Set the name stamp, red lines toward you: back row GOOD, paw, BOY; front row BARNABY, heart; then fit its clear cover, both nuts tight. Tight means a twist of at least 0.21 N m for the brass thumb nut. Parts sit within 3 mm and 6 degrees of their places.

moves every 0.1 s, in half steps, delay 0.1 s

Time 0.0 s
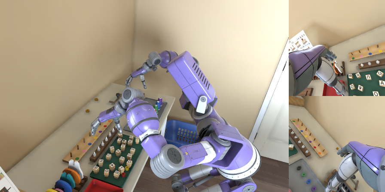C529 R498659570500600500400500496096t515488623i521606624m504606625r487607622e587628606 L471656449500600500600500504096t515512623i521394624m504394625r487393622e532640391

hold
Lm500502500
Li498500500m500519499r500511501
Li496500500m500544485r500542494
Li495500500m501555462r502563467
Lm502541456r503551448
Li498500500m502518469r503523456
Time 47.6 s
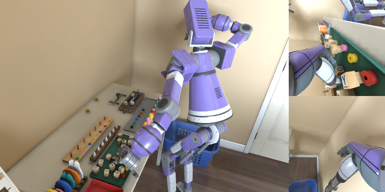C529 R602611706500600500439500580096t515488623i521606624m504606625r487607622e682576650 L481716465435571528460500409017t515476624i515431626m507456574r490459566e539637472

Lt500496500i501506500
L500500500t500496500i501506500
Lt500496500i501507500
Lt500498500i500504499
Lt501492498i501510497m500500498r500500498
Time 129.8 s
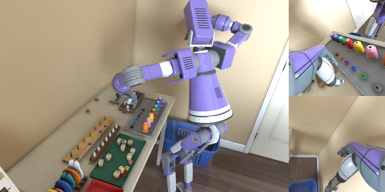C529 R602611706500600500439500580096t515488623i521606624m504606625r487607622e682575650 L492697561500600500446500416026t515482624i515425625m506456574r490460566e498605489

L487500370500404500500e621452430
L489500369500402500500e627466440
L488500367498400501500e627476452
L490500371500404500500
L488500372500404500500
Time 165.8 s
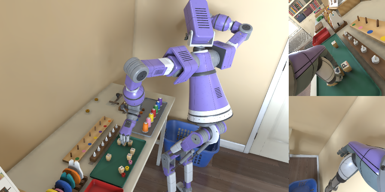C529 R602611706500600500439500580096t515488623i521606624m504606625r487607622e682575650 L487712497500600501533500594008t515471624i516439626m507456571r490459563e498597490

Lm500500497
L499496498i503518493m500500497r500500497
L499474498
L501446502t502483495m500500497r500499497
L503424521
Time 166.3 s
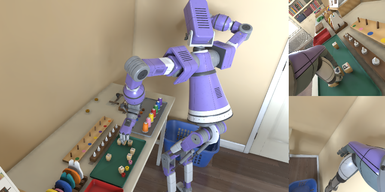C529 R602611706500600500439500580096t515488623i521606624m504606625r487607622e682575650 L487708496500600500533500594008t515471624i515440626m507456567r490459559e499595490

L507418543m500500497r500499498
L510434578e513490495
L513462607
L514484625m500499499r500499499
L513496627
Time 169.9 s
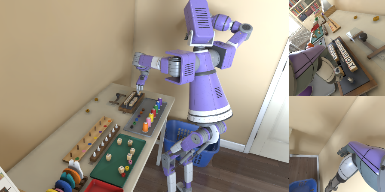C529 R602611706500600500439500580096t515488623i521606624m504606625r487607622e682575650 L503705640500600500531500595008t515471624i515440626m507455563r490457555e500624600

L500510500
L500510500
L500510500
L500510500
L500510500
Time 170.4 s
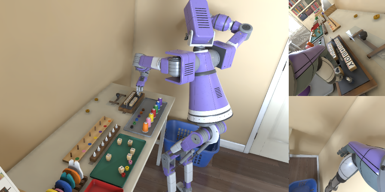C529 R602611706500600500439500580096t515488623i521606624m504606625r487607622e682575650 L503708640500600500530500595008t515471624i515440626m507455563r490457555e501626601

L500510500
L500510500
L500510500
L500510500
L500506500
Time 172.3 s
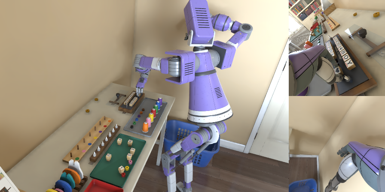C529 R602611706500600500439500580096t515488623i521606624m504606625r487607622e682575650 L503711640500600500530500595012t515473624i515437626m507455563r490457555e502628601

L501470497t500510500i500488500m500502504r500501505
L497442479t500507500i500490500m499501507r500501505
L492424456t500503500m499501507r500501506
L487442419500504500500m499500506r500501505
L486478387498506501500r500501504
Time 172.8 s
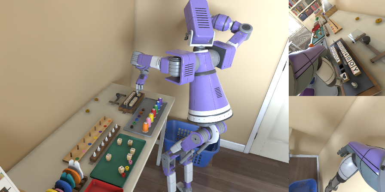C529 R602611706500600500439500580096t515488623i521606624m504606625r487607622e682575650 L502700636500600501531499595026t515482624i515425625m506457570r490459561e495621596

L483498370497506499500m500499502
L483500370497506499500r500500501
L482502369499506498500r500500501
L484502372499506498500
L485502369497506499500e469486393
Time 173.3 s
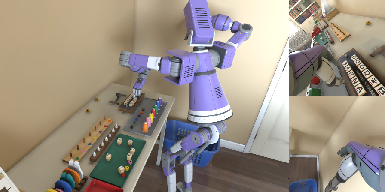C529 R602611706500600500439500580096t515488623i521606624m504606625r487607622e682575650 L498697605500600501536499593026t515482624i515425625m506456574r490459566e480615571

L485500369498508501500
L485500369498508501500
L486500371497506499500
L487500370499506498500
L490500373500506500500e530514340
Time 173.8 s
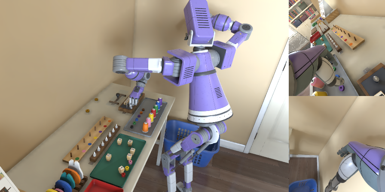C529 R602611706500600500439500580096t515488623i521606624m504606625r487607622e682575650 L495697570500600500542500591026t515482624i515425625m506456574r490460566e475613540

L491502368498506501500e552518327
L489502369498506501500
L488500367498506501500e591482341
Re500500500 L487502370500506500500e601456365
L486500368498508501500
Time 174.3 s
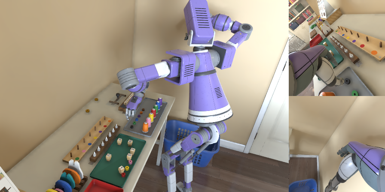C529 R602611706500600500439500580096t515488623i521606624m504606625r487607622e682575650 L492698537501600500547499588026t515482624i515425625m506456574r490460566e491614497

L490496366499510503500
L495496370499510503500
L494498366498510501500e607426450
L493500367500510500500e599432466
L494500369500510500500e585440479
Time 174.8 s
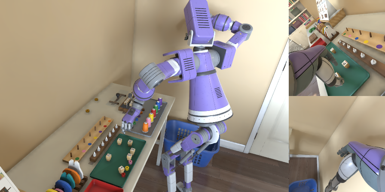C529 R602611706500600500439500580096t515488623i521606624m504606625r487607622e682575650 L490697502500600500555500584026t515482624i515425625m506456574r490460566e519595475

L494498366500510500500
L495498368501510502500
L495500368501510502500e555480490
L496502369500510500500e559502486
L496512388500510500500e552524483
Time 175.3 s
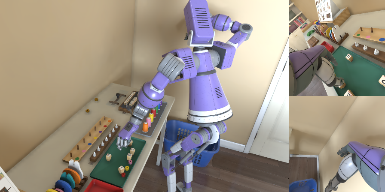C529 R602611706500600500439500580096t515488623i521606624m504606625r487607622e682575650 L489697468500600500562500578026t515482624i515425625m506456574r490460566e537583472

L497524409500508500500e538540482
L496538439499506503500e528552481
L497542464498504501500e523556484
L498530485
L500512496500502500500
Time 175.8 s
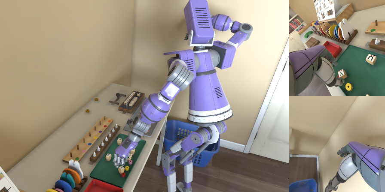C529 R602611706500600500439500580096t515488623i521606624m504606625r487607622e682575650 L488704447500600500568500574026t515482624i515425625m506456574r490460566e546594468

hold
hold
L500514500t500497500i500503500
L500528500t500495500i500505500e510534494
L500530500t500495500i500505500e515540493
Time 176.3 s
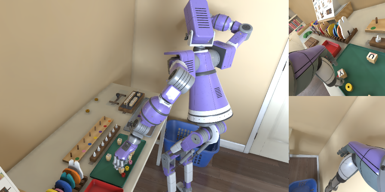C529 R602611706500600500439500580096t515488623i521606624m504606625r487607622e682575650 L488707446500600500568500573026t515481624i515425625m506456574r490460566e547597467

L500524500t500495500i500505500e511532496
L501514502t500496500i500505500
Lt500496500i500505500
L500500500t500496500i500505500
Lt500495500i500505500
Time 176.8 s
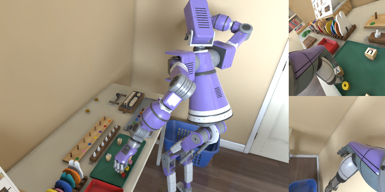C529 R602611706500600500439500580096t515488623i521606624m504606625r487607622e682575650 L488712446500600500568500573015t515474625i516433626m506456574r490460566e549603466

Lt500495500i500506500
Lt500495500i500506500
Lt500496499i500505499
Lt501490497i502510496m500500498r500500498
Lt502484494i503516493m500500497r500500497
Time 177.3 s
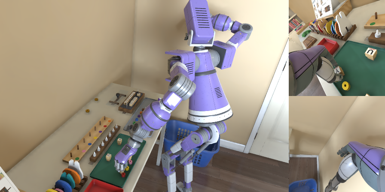C529 R602611706500600500439500580096t515488623i521606624m504606625r487607622e682575650 L488712446500600500568500573009t515471625i515437626m506456574r490460566e549603466

Lt502482494i503516494m500500497
L500496500t501482494i502517494m500500497r500500497
L500472500m500500497r500500497
L499446503500498500500m500500497
L502424520500492500500m500500497r500500497
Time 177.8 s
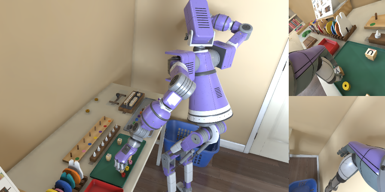C529 R602611706500600500439500580096t515488623i521606624m504606625r487607622e682575650 L488710446500600500568500573007t515470624i515438625m506456570r490459562e549601466

L503416545500486500500
L507432582500476500500t502483495m500500497r500499497e482430520
L508460611500466500500e443444525
L509484628500462500500m500500497r500499498e410466526
L509498628502462499500e413502517
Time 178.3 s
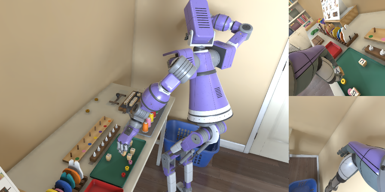C529 R602611706500600500439500580096t515488623i521606624m504606625r487607622e682575650 L489693462499600500555501583007t515470624i515438625m506456565r490459558e545583471

L510502629502460499500e422534507
L511504631502460499500m500499499r500499499e422556507
L511502631500462500500e411568516
L510502629500462500500e401576529
L508500626500462500500e398578540
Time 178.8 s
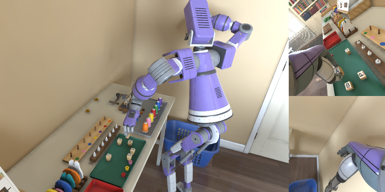C529 R602611706500600500439500580096t515488623i521606624m504606625r487607622e682575650 L492692495499600500523500597008t515470624i515438625m506455563r490457556e523591474

L507502629501460497500
L508502630501460497500
L509502628500462500500
L510500629500460500500
L509500628502460499500
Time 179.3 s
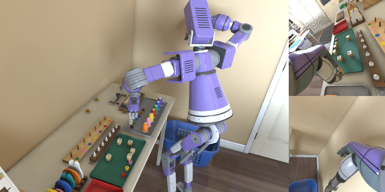C529 R602611706500600500439500580096t515488623i521606624m504606625r487607622e682575650 L494692528500600500489500599008t515470624i515438625m506455563r490457556e496609491

L509500628502460499500
L509502628502460499500e446522612
L510502629500460500500e455516616
L509500628501462502500e466510611
L509500625503462501500e478514604
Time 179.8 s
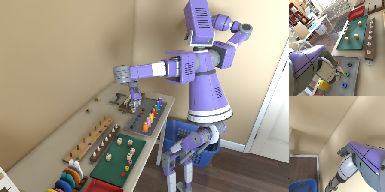C529 R602611706500600500439500580096t515488623i521606624m504606625r487607622e682575650 L496692561500600499455501589008t515470624i515438625m506455563r490457556e479616520

L510502627502460499500
L512500628502460499500
L509500628502462499500
L509502628503460501500
L508502623501462502500
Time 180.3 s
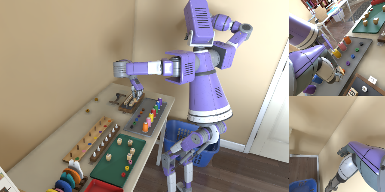C529 R602611706500600500439500580096t515488623i521606624m504606625r487607622e682575650 L499692591500600499429501571008t515470624i515438625m506455563r490457556e475620547

L509500625503462501500
L509504625503462501500
L507518610503466501500
L506532587501472502500
L502534557501482502500
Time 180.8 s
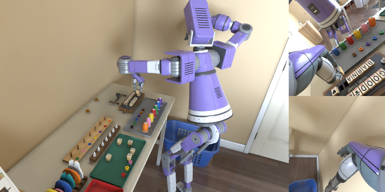C529 R602611706500600500439500580096t515488623i521606624m504606625r487607622e682575650 L501693626500600499408501540008t515470624i515438625m506455563r490457556e481625571

L499528533501490502500
L499538514
L499548503503498501500
L499536498
L499514498
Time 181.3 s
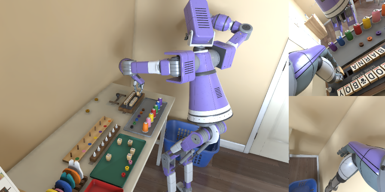C529 R602611706500600500439500580096t515488623i521606624m504606625r487607622e682575650 L502703635500600500405500531008t515470624i515438625m506455563r490457556e486631579

hold
hold
hold
L497504499
L497506499
L498508501
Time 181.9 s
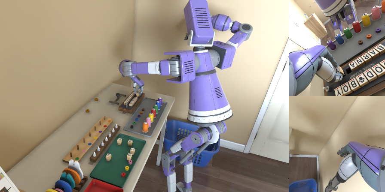C529 R602611706500600500439500580096t515488623i521606624m504606625r487607622e682575650 L501705635500600500405500531008t515470624i515438625m506455563r490457556e486632579

L500510500
L500510500
L500510500
L500510500
L500512500
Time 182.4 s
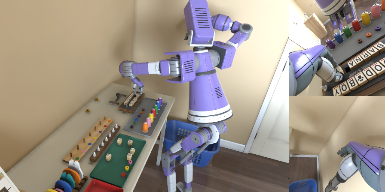C529 R602611706500600500439500580096t515488623i521606624m504606625r487607622e682575650 L501708635500600500405500531008t515470624i515438625m506455563r490457556e487633579

L500512500
L500510500
L500510500
L500510500
hold
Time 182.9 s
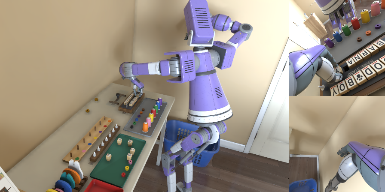C529 R602611706500600500439500580096t515488623i521606624m504606625r487607622e682575650 L501711635500600500405500531008t515470624i515438625m506455563r490457556e488634580

hold
Lt502487496i502513496
L499504498500498500500t501495499i501504499
L499502498t500501500i500499500
Lt500501500i500499500
L502500499t500502500i500498500
L502496499t500502500i500498500
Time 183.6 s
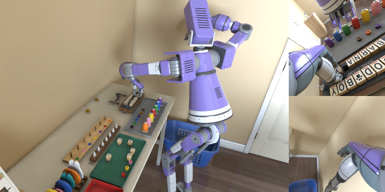C529 R602611706500600500439500580096t515488623i521606624m504606625r487607622e682575650 L501711635500600500405500530010t515471624i515437625m506455563r490457556e488635580

L504486500t500506500i500494500m500500502r500501502
L504472495500502500500t500510500i499490500m500499504r500501505
L501450478500508500500t500508500m500501506r500501505
L497434455500514500500m500500506r500501506
L496444419499526498500i500498500m500501505r500501505
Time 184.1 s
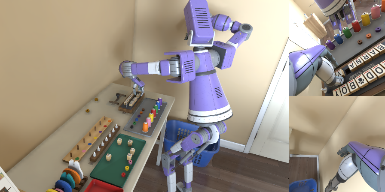C529 R602611706500600500439500580096t515488623i521606624m504606625r487607622e682575650 L502705633500600500405500533024t515480624i515427625m506455567r490458560e485632577

L494470389499538498500m500501505r500501504
L493490371497544499500
L492498370498544501500r500500501
L493500371499542498500r500500501
L494500369499544498500
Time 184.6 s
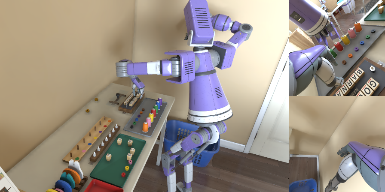C529 R602611706500600500439500580096t515488623i521606624m504606625r487607622e682575650 L501697606499600501420499560026t515482624i515425625m506456574r490460565e477625556

L494502369497544499500
L493502371497544499500e501478408
L493500371497544499500
L493500371498544501500
L492502370498544501500
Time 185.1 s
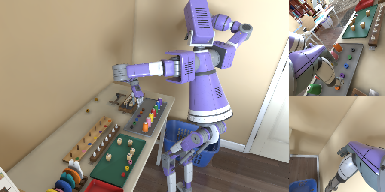C529 R602611706500600500439500580096t515488623i521606624m504606625r487607622e682575650 L499697572500600501449499586026t515482624i515425625m506456574r490460566e477620531

L493500371499542498500
L493500371499542498500
L494500369498544501500
L492500374498544501500
L492500374498542501500e584454391
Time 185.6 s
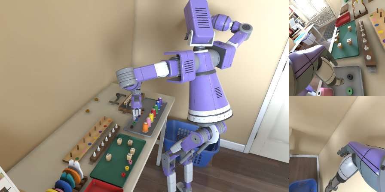C529 R602611706500600500439500580096t515488623i521606624m504606625r487607622e682575650 L498697538500600501486499599026t515482624i515425625m506456574r490460566e487614501

L492500370498544501500
L494502373500542500500
L495518386498538501500
L494536408498532501500
L495540440500522500500e515488493
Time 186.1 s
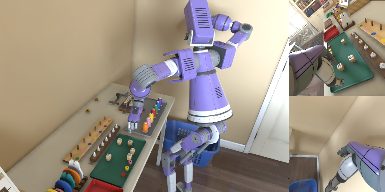C529 R602611706500600500439500580096t515488623i521606624m504606625r487607622e682575650 L496699506500600500523500597026t515482624i515425625m506456574r490460566e510599480

L496534463500512500500e503502498
L500520484
hold
hold
hold
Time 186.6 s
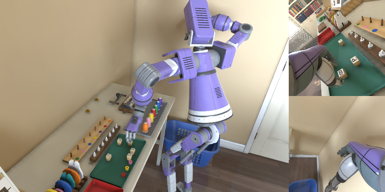C529 R602611706500600500439500580096t515488623i521606624m504606625r487607622e682575650 L496706497500600500534500594026t515482624i515425625m506456574r490460566e511598479

L497514499t500495500i500505500e481504511
L497528499e463512524
L498532501t500495500i500505500e460516526
L498524501t500496500i500505500e470512520
L501514502t500496500i500505500
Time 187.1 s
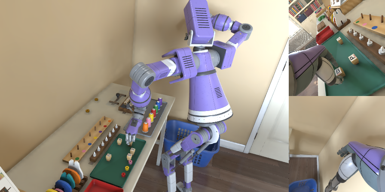C529 R602611706500600500439500580096t515488623i521606624m504606625r487607622e682575650 L495711497500600500533500594019t515477624i515430625m506456574r490460566e506600482

Lt500496500i500505500
L500500500t500496500i500505500
Lt500496500i500505500
Lt500496500i501506500
Lt500500499i500502500
